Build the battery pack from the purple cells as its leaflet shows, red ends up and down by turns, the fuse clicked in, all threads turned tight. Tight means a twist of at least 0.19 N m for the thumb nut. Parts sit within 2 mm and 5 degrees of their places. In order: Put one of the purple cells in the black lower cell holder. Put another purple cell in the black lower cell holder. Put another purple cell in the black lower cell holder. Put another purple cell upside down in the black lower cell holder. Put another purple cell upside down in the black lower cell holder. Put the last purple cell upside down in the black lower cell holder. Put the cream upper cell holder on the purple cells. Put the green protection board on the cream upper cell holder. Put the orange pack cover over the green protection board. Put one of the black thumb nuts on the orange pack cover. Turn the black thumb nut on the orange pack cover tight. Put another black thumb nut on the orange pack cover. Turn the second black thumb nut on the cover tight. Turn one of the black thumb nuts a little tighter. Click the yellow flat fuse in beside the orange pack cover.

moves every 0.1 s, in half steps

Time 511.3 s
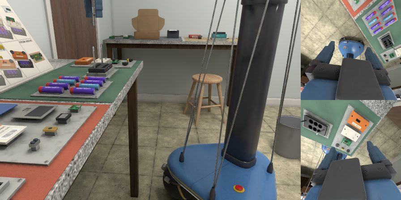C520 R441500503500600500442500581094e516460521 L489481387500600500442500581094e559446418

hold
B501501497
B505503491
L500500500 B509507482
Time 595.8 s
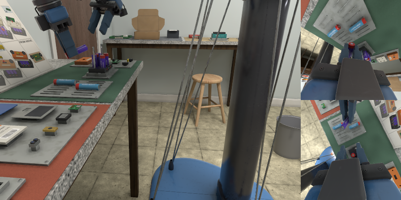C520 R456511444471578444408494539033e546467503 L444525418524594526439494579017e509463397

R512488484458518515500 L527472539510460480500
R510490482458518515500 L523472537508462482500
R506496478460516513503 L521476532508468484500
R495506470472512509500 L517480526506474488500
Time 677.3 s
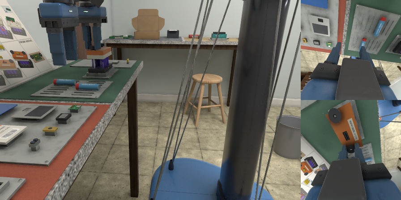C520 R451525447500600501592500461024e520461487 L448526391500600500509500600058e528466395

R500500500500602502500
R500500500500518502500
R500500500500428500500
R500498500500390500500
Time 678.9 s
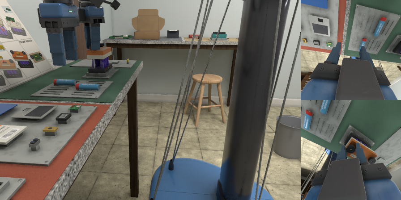C520 R451525447499600500437500578030e520462488 L448526391500600500509500600058e528466395

R500500500502384500500
R500498500502382500500
R500498500500382500500
R500498500500384500500
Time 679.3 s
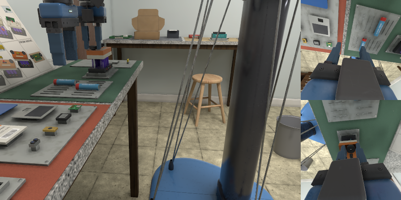C520 R451525447500600500400500499030e520461487 L448526391500600500509500600058e528466395

R500500500500382500500
R500500500500382500500
R500500500502384500500
R502500500502384500500
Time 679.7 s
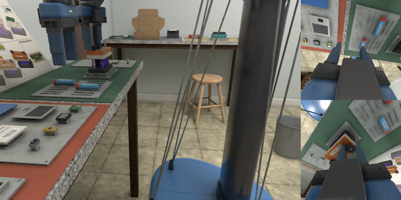C520 R451525447500600500448500415030e520461487 L448526391500600500509500600058e528466395

R500500500500382500485
R500500500500382500500
R500498500500392500500
R500498500500434500500
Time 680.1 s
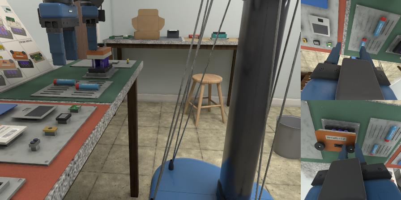C520 R451525447500600500526500404024e520461487 L448526391500600500509500600058e528466395

R500500500500476500500
hold
hold
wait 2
R500500500500550500500
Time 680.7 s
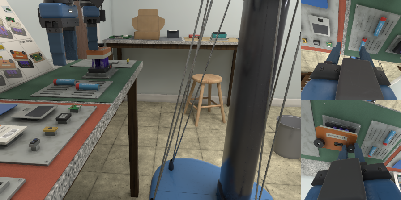C520 R451525447500600500531500405024e520461487 L448526391500600500509500600058e528466395

R500500500500600500500
R500500500500616500500
R500500500500618500500
R500500500500618500500
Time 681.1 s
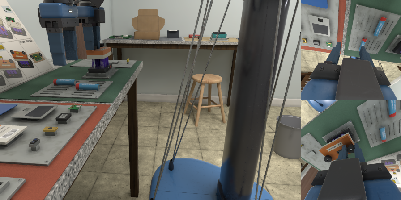C520 R451525447500600501451500413024e520461487 L448526391500600500509500600058e528466395

R500500500498618500500
R500498500498616502500
R500498500500618502500
R500500500500618500500
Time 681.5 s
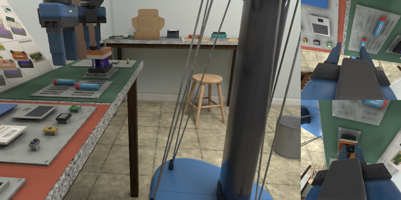C520 R451525447500600500401500484024e520461487 L448526391500600500509500600058e528466395

R500500500500616500500
R500498500500618502500
R500498500500618502500
R498500500500618502500
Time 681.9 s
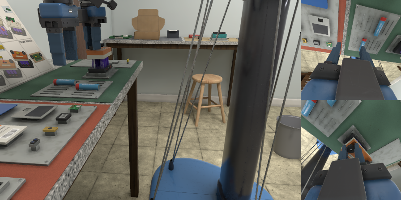C520 R451525447500600500426500567024e520461487 L448526391500600500509500600058e528466395

R498500500500618502500
R500498500500618502500
R500498500500616502500
R498498500500616500500
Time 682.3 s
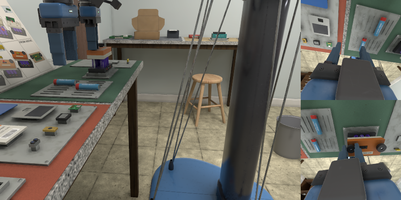C520 R451525447499600500506500600024e520461487 L448526391500600500509500600058e528466395

R500498500500618500500
R500498500500618502500
R500498502500618502500
R500498502498618502500
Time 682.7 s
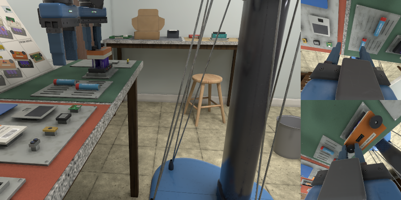C520 R451525447500600501581500558024e520461487 L448526390500600500509500600058e528466395

R500498500498620502500
R500500500500620500500
R500500500500618500500
R500500500500618500500
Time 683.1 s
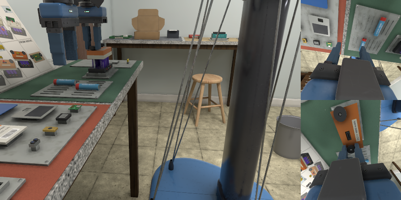C520 R451525447500600501596500472024e520461487 L448526391500600500509500600058e528466395

R500500500500610502500
R500500500500570502500
R500500500500526500500
hold
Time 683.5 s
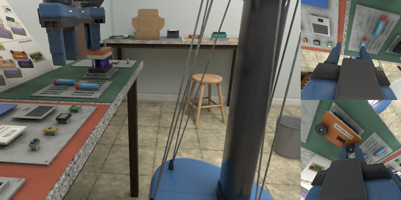C520 R451525447500600501569501428024e520461487 L448526390500600500509500600058e528466395

hold
hold
R500500500500500500510
R500500500500500500508
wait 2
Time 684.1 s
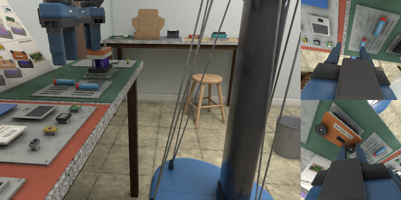C520 R451525447500600501569500427034e520461487 L448526391500600500509500600058e528466395

hold
hold
R500498500
hold
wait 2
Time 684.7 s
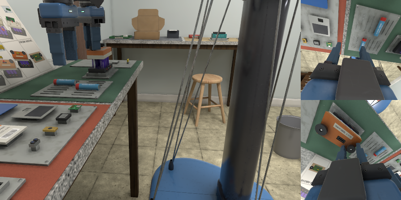C520 R451525447500600501569500427032e520461487 L448526391500600500509500600058e528466395

R500500500500450500497
R500500500500400500500
R500500500500386500500
R500500500500384500500
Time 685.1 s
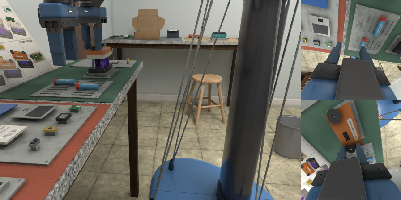C520 R451525447500600501598500479032e520461487 L448526391500600500509500600058e528466395

R500500500500382500500
R500500500500382500500
R500498500500384500500
R500498500500392500487
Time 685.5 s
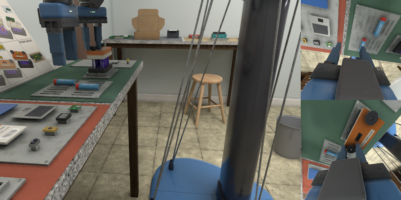C520 R451525447499600500578501563029e520461487 L448526391500600500509500600058e528466395

R502500500502432500500
R500500500
R500500500500496498500
hold
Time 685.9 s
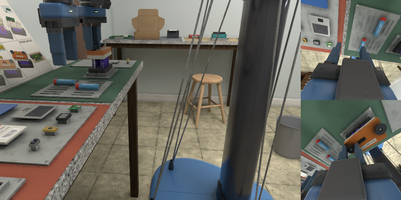C520 R451525447500600500556500583024e520461487 L448526391500600500509500600058e528466395

R500500500500500500500
hold
hold
hold
R500500500500542500500
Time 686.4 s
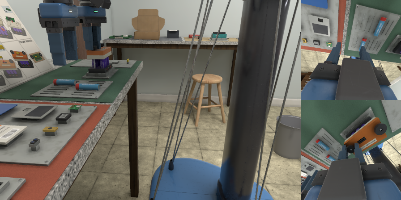C520 R451525447500600500559500581024e520461487 L448526391500600500509500600058e528466395

R500500500500586500500
R500500500500600500500
R500500500500600500490
R500500500500602502500
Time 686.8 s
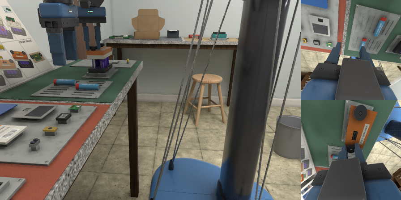C520 R451525447500600501596500529025e520461487 L448526391500600500509500600058e528466395

R500500500500602502500
R500500500500602500500
R500500500498594500500
R500500500500560502500
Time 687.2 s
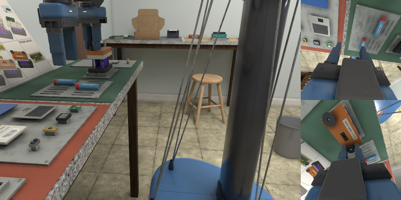C520 R451525447500600500587500451024e520461487 L448526391500600500509500600058e528466395

hold
R500500500500504500500
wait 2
R500500500500500500510
R500500500500500500508
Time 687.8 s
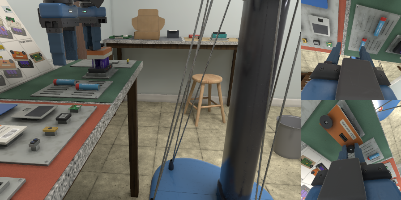C520 R451525447500600501585501448023e520461487 L448526391500600500509500600058e528466395

hold
hold
hold
R500498500
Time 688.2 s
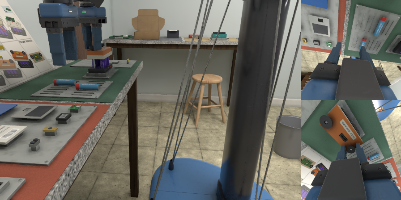C520 R451525447500600501585501447031e520461487 L448526391500600500509500600058e528466395

hold
hold
hold
R500500500500450500500
R500500500500400500500
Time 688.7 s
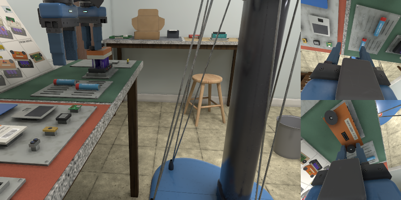C520 R451525447500600500596501472031e520461487 L448526391500600500509500600058e528466395

R500500502500384500500
R500500500500384500500
R500500500500382500500
R500498500502382500500
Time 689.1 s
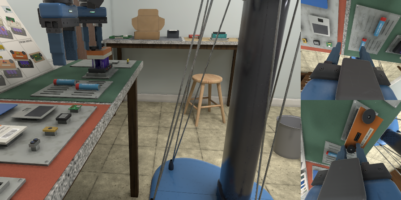C520 R451525447499600500582501557031e520461487 L448526391500600500509500600058e528466395

R500498500502382500500
R500500500500382498500
R500500500500384498500
R500500500500384500500
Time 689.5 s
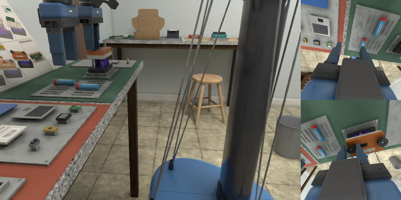C520 R451525447500600500507500600031e520461487 L448526391500600500509500600058e528466395

R502500500500382500500
R502498500502382500500
R500498500502382500500
R500500500500384500500
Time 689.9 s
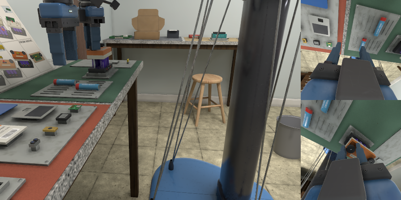C520 R451525447499600500426499567031e520461487 L448526391500600500509500600058e528466395

R500500500500384500500
R500500500500390500484
R500500500500432500500
hold
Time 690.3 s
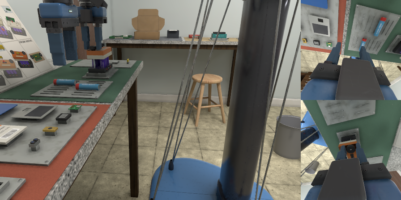C520 R451525447500600500401500510025e520461487 L448526391500600500509500600058e528466395

hold
R500498500500500500500
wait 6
R500496500
hold
hold
hold
